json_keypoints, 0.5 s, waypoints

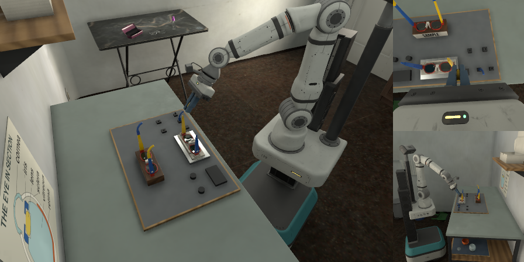R 397 -301 137, 51 -23 -83, -41 -91 0, 7. Base. Camera 987 247 741, -57 -48 -67, -65 76 0
{"arm": {"points": [335.7, -273.5, 236.4, 402.6, -289.1, 137.2, 391.8, -313.5, 137.2]}, "base": [0.0, 0.0, 0.000]}

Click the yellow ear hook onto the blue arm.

{"arm": {"points": [392.6, -175.0, 258.7, 457.4, -193.2, 158.9, 449.2, -211.4, 158.9]}, "base": [-0.4, 0.0, 0.000]}
